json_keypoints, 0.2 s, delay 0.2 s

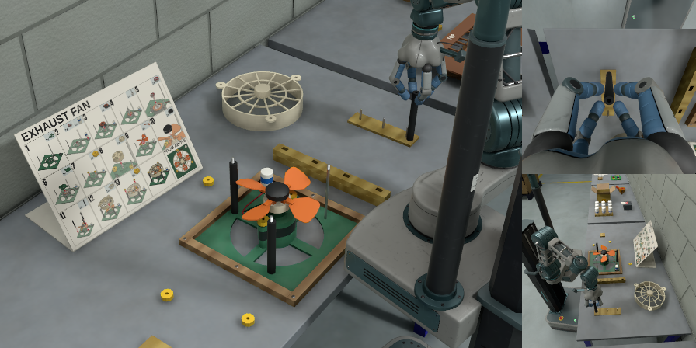R 375 -295 946, 0 0 -100, 55 83 0, 30, tips 0 -24 158, 24 0 157, 0 24 157, -24 0 158. Base. Camera -609 1089 2024, 58 -52 -63, -67 -74 0
{"arm": {"points": [374.6, -295.3, 1066.1, 361.0, -315.9, 946.1, 388.3, -274.5, 946.1], "thumb": [0.0, -24.3, 157.5], "index": [24.1, 0.0, 157.4], "middle": [0.0, 24.3, 157.1], "ring": [-24.2, 0.0, 157.6]}, "base": [0.0, 0.0, 0.000]}

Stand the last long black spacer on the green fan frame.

{"arm": {"points": [374.8, -295.2, 1066.2, 364.3, -311.1, 946.1, 385.4, -279.1, 946.2], "thumb": [0.0, -17.1, 157.6], "index": [17.3, 0.0, 157.4], "middle": [0.0, 18.8, 157.1], "ring": [-17.3, 0.0, 157.7]}}
